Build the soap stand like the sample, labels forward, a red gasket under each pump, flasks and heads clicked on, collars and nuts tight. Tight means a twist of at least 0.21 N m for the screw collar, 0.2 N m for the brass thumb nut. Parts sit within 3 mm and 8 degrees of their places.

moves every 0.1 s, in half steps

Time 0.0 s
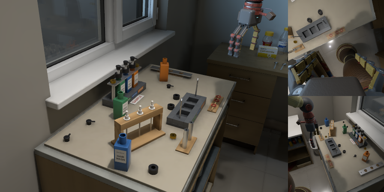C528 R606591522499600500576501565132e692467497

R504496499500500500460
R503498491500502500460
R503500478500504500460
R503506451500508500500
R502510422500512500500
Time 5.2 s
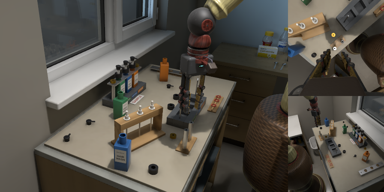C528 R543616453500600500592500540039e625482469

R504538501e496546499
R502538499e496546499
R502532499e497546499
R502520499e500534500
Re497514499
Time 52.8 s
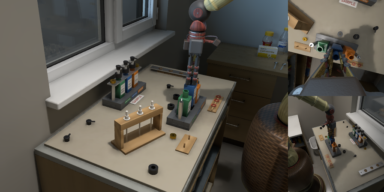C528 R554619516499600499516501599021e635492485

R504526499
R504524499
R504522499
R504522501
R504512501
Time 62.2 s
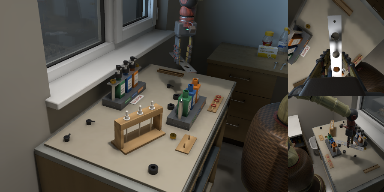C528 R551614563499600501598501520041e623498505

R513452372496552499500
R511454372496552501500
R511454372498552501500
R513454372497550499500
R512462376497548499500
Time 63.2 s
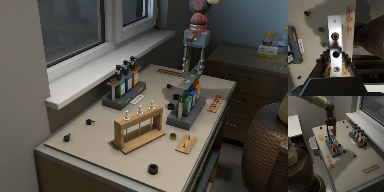C528 R554613516500600499590500456041e639491483

R504522499
R504502499
R503498497
hold
hold
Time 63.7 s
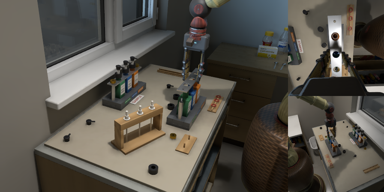C528 R554615515499600499590500456041e638491483

R503496501
hold
hold
R504496501
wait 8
R502508499
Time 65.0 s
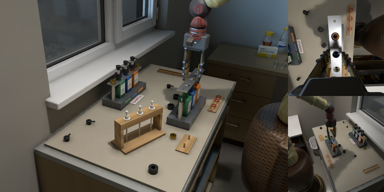C528 R555615516499600499590500456041e638491483

R502520499
R502526499499500503500
R502524499
R504520499
R504518499
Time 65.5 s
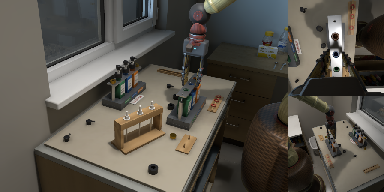C528 R554622515498600499590501456041e635493485

R502518499
R502520499
R503520501
R504518501
R504510499
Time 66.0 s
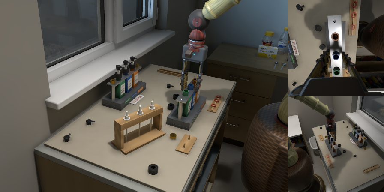C528 R554628516499600499590501456041e632494486

hold
R502500499
hold
R502500499500502500515
R502498499
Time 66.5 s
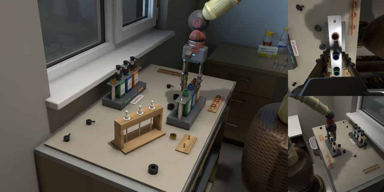C528 R554628516499600499590501455041e631494486

R502496499
hold
hold
hold
hold
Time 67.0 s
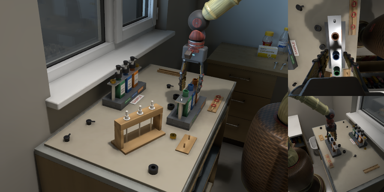C528 R554628515499600499589501455056e631494486

hold
hold
R504482501
R504462499
R501428497500498500500
R499406492500492500490
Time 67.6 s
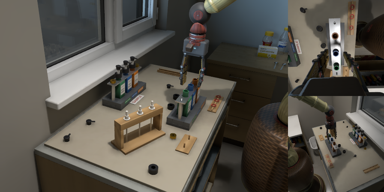C528 R554618515498600499590501456056e635492484

R489404472500474500500
R478424444500452500500
R465464412499426498500
R454498391500408500500
R450522379500398500500
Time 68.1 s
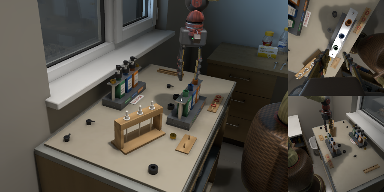C528 R547606499499600500600501503050e639490480

R450528379500398500500
R455544388498404501500
R461566399498414501500
R471594423498434501500
R480614445498454501500
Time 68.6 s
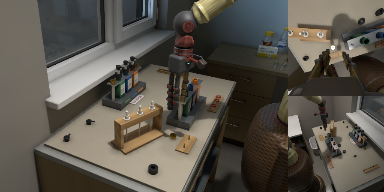C528 R535624472500600501566499575046e623495475

R491616471496474501500
R498604486496486501500
R503576497
R504550499
R504526501
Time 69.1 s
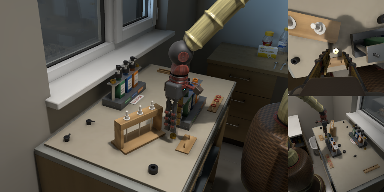C528 R533645469500600500559500581046e609503473

R504512499
R504504499
R504502499
R503500501
hold
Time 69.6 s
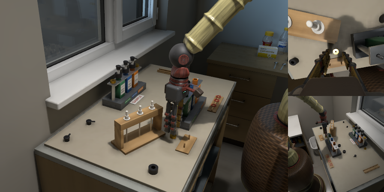C528 R533646469499600499559501581046e608504473

hold
hold
R504508499
R502520499
R502534499
R500538500501500502468
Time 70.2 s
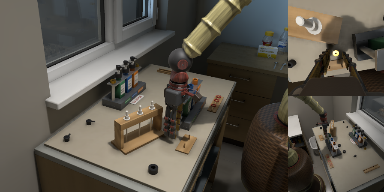C528 R533652469500600499559501581046e605506473

R504530499
R504514499
R504502501500500500500
hold
hold
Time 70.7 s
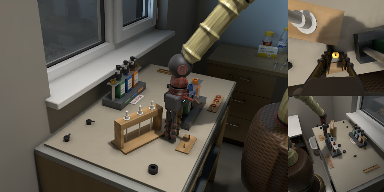C528 R533655469499600500559501581030e603508472

hold
hold
hold
hold
hold
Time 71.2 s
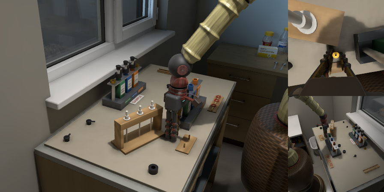C528 R533655469499600500559501581023e603508472

R501496497
hold
hold
hold
R503482501
R503466501
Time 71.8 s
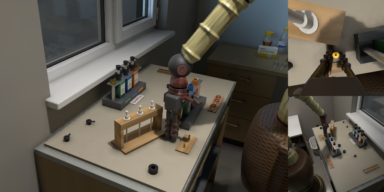C528 R533655469500600500559501581023e603507472

R503438503500498500500
R506416506500496500500
R506400513500490500500
R511398522500482500500
R514396536500470500500
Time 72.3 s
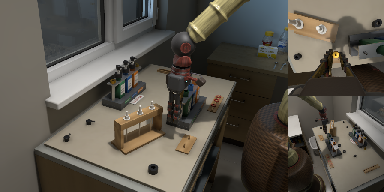C528 R534637470499600499555501584023e616499474

R521394550501460497500
R525398563501448497500
R527406571502442499500
R525424563502448499500
R521446550502458499500
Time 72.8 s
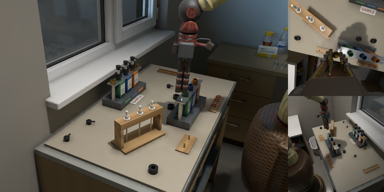C528 R540611486498600499514501599023e632492478

R514484529501472497500
R507512516501486497500
R504522507502494499500
R503514503
R504504501
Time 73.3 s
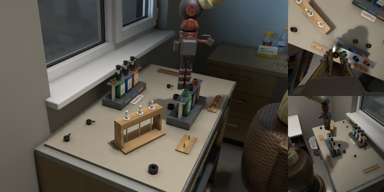C528 R541612491500600500500500600023e632492479

hold
hold
hold
hold
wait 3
R504506499
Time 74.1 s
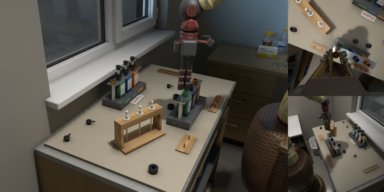C528 R541612491499600500500500600023e632492479

R504518499
R504532499
R504540501497500499500
R504534501
R504524501
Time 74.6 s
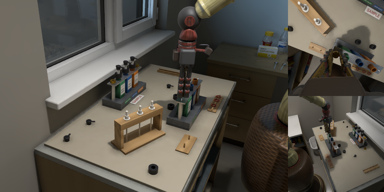C528 R542621491500600499500501600023e628494480

R504512499
R504510499
Re484490501
hold
hold
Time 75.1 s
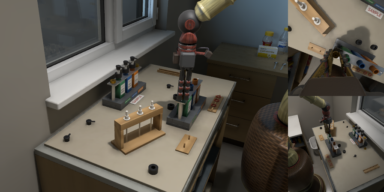C528 R542623491500600499500501600023e626494480

hold
R504502499
R502506499500504500500
R502506499500522500500
R502500499500546500500
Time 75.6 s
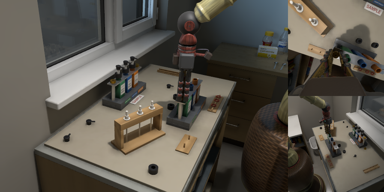C528 R542625491500600499510501599023e625494480

R504498499501574502500
R504498499501598502500
R504498499500610500500
R504498499500612500500
R504498499500612500500
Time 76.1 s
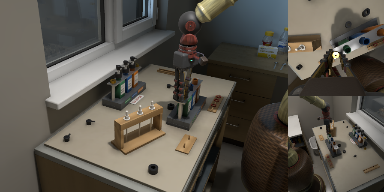C528 R542625491499600499583501555023e626494480

R503498497500610500500
R503498497500610500500
R503498497500612500500
R503498497500612500500
R503498497500612500500
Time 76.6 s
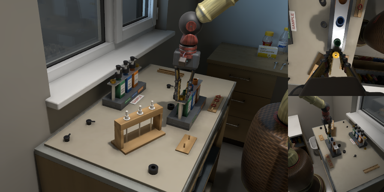C528 R542625490499600500596501471023e626494480

R503498497500612500500
R503498497500608500500
R503498497500590500500
R503498497500566500510
R503498497500536500506
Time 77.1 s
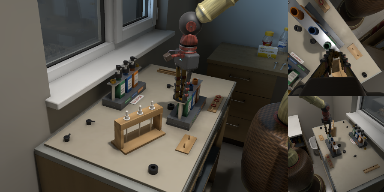C528 R542625490499600500539501408023e626494480

hold
hold
R502496499500496500500
R503496501500476500500
R503494501500450500500
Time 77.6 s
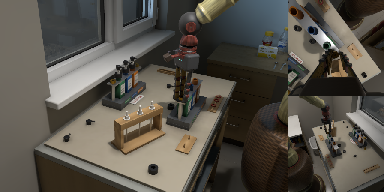C528 R542625490499600500547501412029e626494479

R503494501500420500500
R503494501500398500500
R503494501500386500500
R503494501500382500500
R503494501499380498500
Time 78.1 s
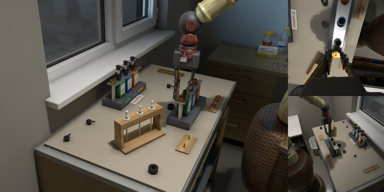C528 R542624490499600500599501485029e626494480

R504496499499382498500
R502496499500382500500
R504496501500382500500
R504496501500382500500
R503498501500382500500
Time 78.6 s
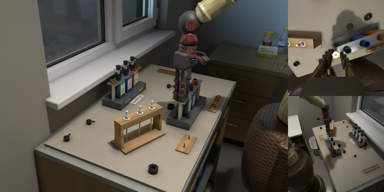C528 R542624490499600500563500578029e626494480

R502498499500382500500
R502496499500382500500
R502496499500382500500
R503496501500382500500
R502498499500382500500
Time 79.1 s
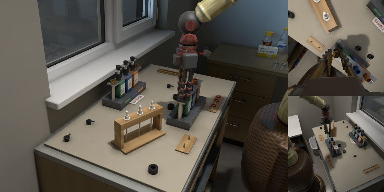C528 R542624491499600500464500593029e626494480

R502496499500382500500
R502496499500382500500
R504496499500382500500
R504498499500382500500
R504498499500386500485
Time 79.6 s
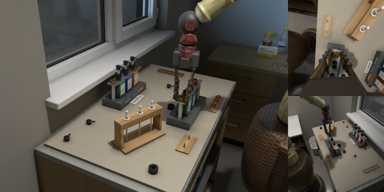C528 R542624490499600500401499516029e626494480

R502496499500404500500
R502496499500430500500
R502496499500462500500
R504498501500486500500
hold
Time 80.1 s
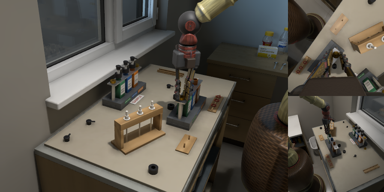C528 R542624490500600500404500473024e626494480

hold
hold
hold
R502496499500524500500
R502496499500550500500
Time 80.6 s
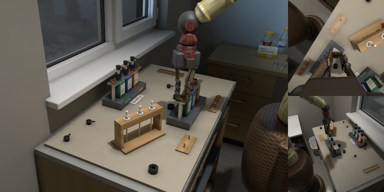C528 R542624490500600500402500479023e626494480

R502496499501582502500
R502496499501604502500
R502496499500614500500
R504496501500618500500
R504496501500618500500
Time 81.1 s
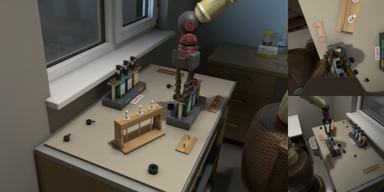C528 R541624490500600500428500570023e626494480

R504496501500618500500
R506496500500618500500
R506496500500620500500
R506496498500620500500
R506496498500618500500
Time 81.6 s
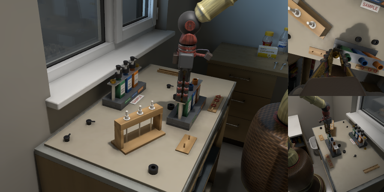C528 R541624491499600499525501597023e626494480

R506496498500618500500
R506496498500618500500
R507496496500618500500
R505496496500618500500
R505496496499618498500
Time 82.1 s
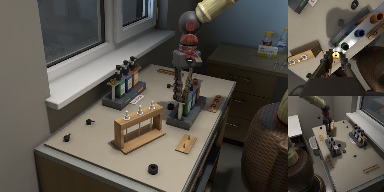C528 R542624491499600500596501527023e627494480

R504496494499618498500
R504496494500618500500
R504496494500620500500
R504496494498620501500
R503496495498614501510
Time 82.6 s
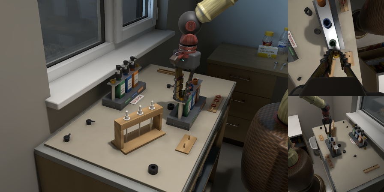C528 R542624491499600500572501430023e626494480

R503496495498594501506
R503496495498570501500
R503496495498538501500
R501496496500514500500
hold
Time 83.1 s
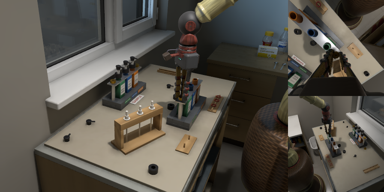C528 R542624491500600500536500407023e626494480

hold
hold
hold
R504498501
hold
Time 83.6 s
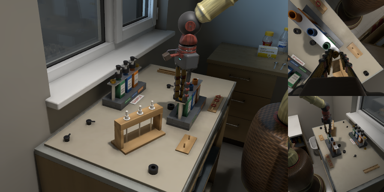C528 R542624490500600500536500407029e626494479

hold
hold
R502496499500476500500
R502496499498450501500
R504496501498418501500
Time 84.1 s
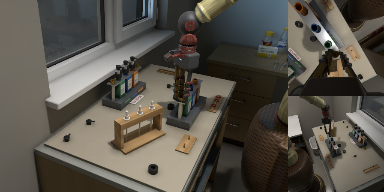C528 R542624490500600499557500418029e626494480

R504498501500396500500
R504498501500384500500
R502498499500382500500
R503496501500382500500
R503496501500382500500
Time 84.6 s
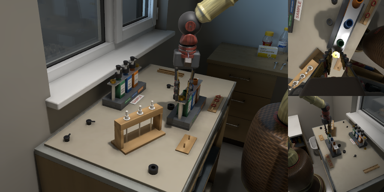C528 R542624490500600500600500506029e626494480

R503496501498382501500
R502496499498382501500
R502496499500380500500
R504496499500380500500
R504498501500382500500
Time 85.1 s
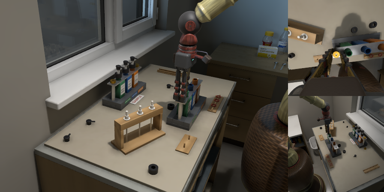C528 R542624490500600500544501590029e626494480

R503498501500382500500
R503496501500382500500
R502496499500382500500
R502496499500382500500
R502496499500380500500
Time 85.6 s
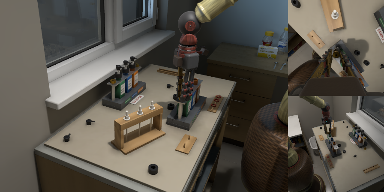C528 R542624490500600500445500583029e626494480

R502496499498380501500
R502498499498382501500
R502498499500382500500
R504496499501386502485
R504496499500404500500
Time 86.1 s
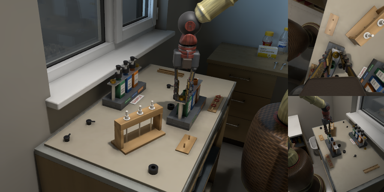C528 R542624490499600500400499496029e626494480

R504496499500430500500
R502498499500462500500
hold
R503496501500498500500
hold
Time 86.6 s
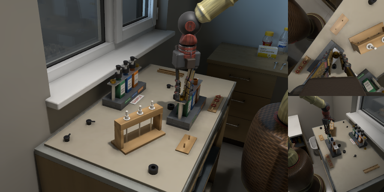C528 R542624490500600500404500472023e626494480

hold
Re490490501
hold
hold
hold
